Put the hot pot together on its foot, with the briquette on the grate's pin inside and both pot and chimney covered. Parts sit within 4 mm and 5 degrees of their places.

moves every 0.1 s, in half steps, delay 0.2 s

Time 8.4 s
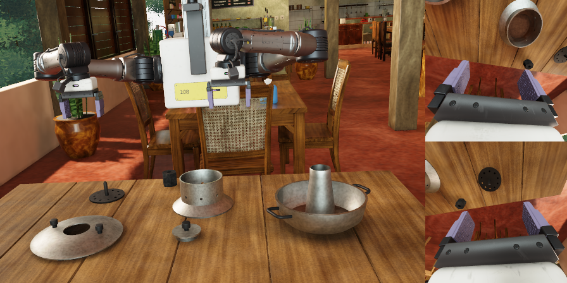C515 R398559572500600500400500506094e352525638 L509556559500600500400500506094e577521604

hold
B505500494
B518500479
B534500461
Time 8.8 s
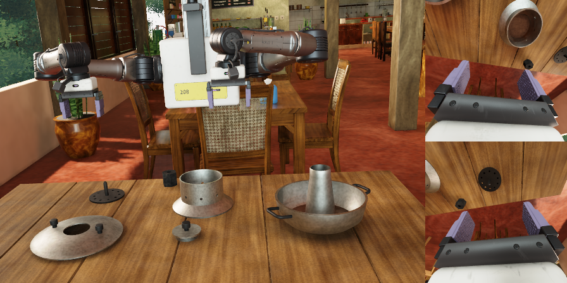C515 R398559572500600500400500506094e352525638 L509556559500600500400500506094e577521604

B545501449
B548504446
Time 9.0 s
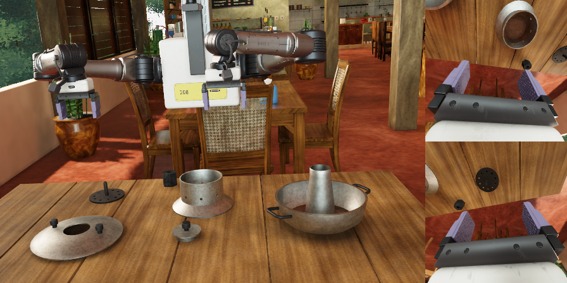C515 R393560572500600500400500510094e350525638 L503556555500600501401500510094e574521599

B542505452
B528503466
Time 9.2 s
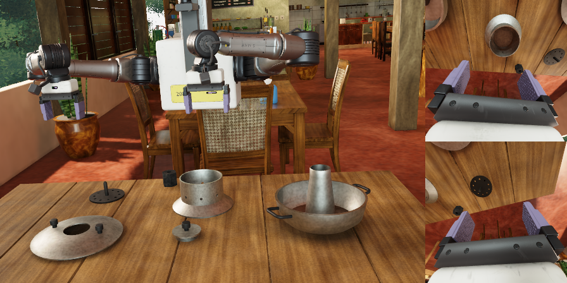C515 R382559568500600500402500518094e345525639 L490556542500600500402500518094e565521583

B510501485
hold
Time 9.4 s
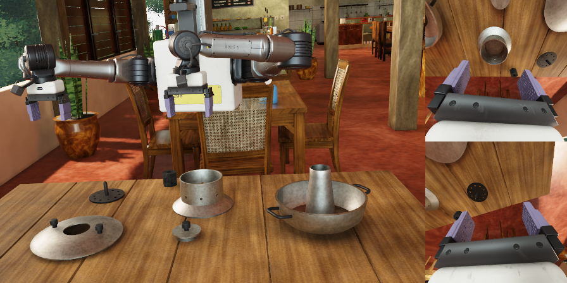C515 R374559566500600500403500525094e342525640 L480555533500600500403500525094e556521567

hold
hold
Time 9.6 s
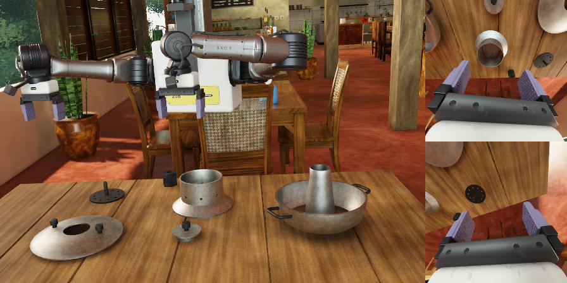C515 R371559566500600500404500526094e340525641 L477556532500600500404500526094e553521562

hold
hold
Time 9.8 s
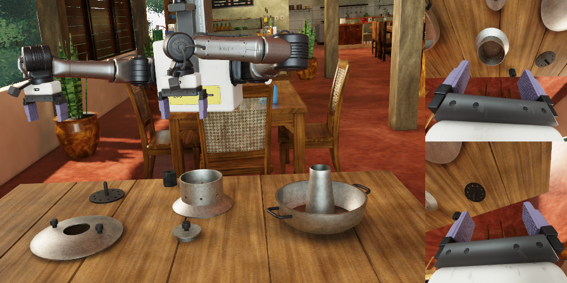C515 R373559568500600500403500526094e340525641 L478556533500600500403500526094e553521562

hold
hold
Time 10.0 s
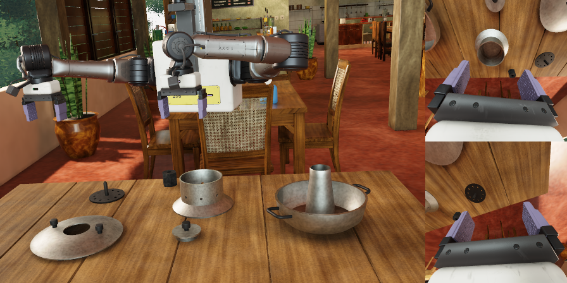C515 R372559567500600500403500526094e340525641 L478556532500600500403500526094e553521562

hold
hold
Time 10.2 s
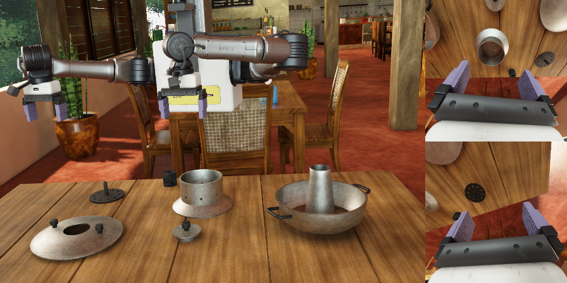C515 R372559567500600500403500526094e340525641 L478556533500600500403500526094e553521562

R510514501500500500460
R521532505500500500460
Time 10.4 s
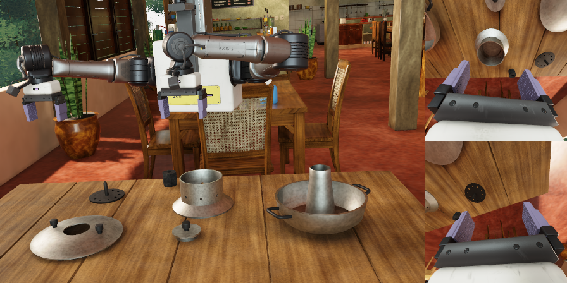C515 R372559567500600500403500526094e340525641 L478556532500600500403500526094e553521562

R536552508500500500460
R546568509
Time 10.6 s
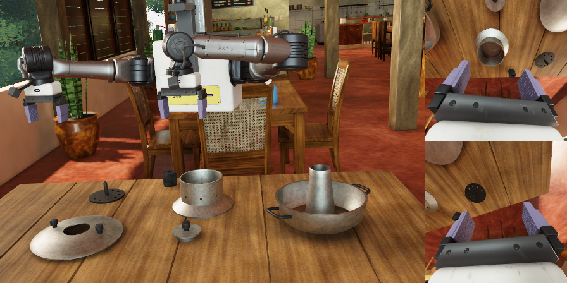C515 R374561567500600500403500526094e340526641 L478556533500600500403500526094e553521562

R553580510500498500500
R556582511500498500460
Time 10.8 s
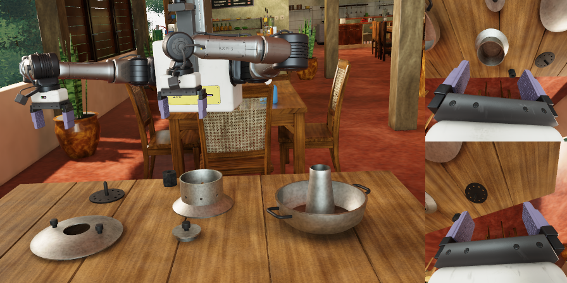C515 R378567568500600500403500526091e340528641 L478556533500600500403500526094e553521562

R556582511500498500460e507530483
R554582512499498498468e508528482
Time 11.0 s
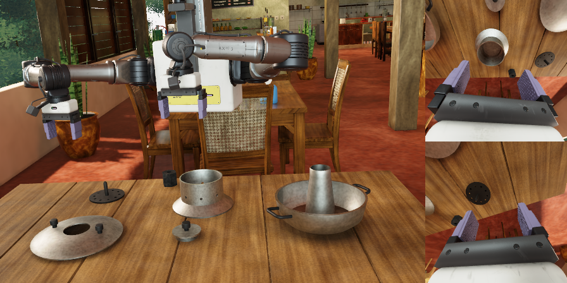C515 R384576569499600500403499525073e341531639 L478556533500600500403500526094e553521562

R554582512e513528477
R556582511500498500500e516534471
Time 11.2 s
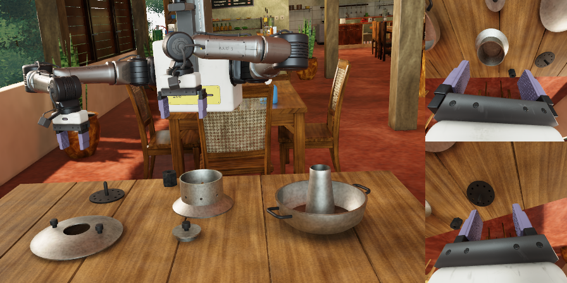C515 R390585570499600500403499525055e341535637 L478556533500600500403500526094e553521562

R556580511
R550574509
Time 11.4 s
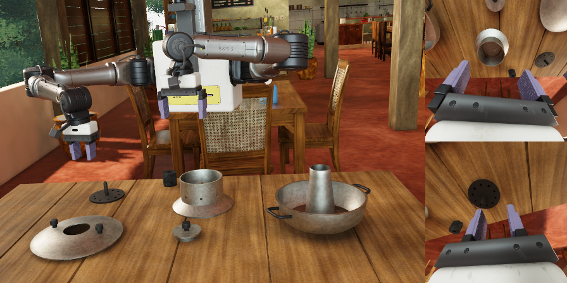C515 R396594572500600500403500524037e343538634 L478556533500600500403500526094e553521562

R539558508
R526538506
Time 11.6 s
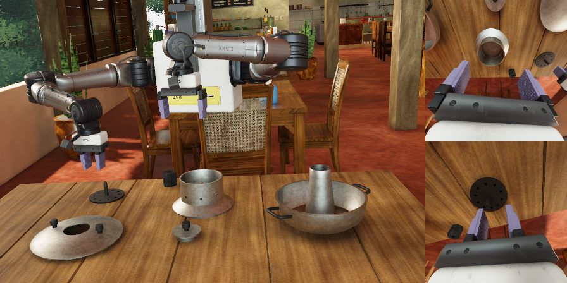C515 R402603573499600500403499524036e345542631 L478556533500600500403500526094e553521562

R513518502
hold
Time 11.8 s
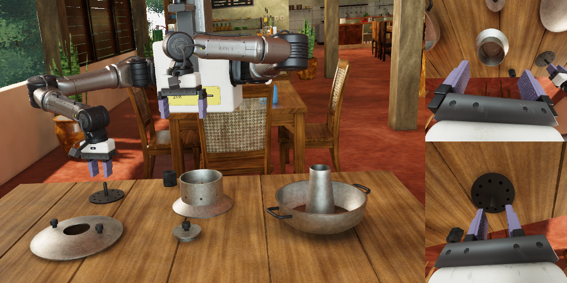C515 R406608574499600500403499524036e347546629 L478556533500600500403500526094e553521562

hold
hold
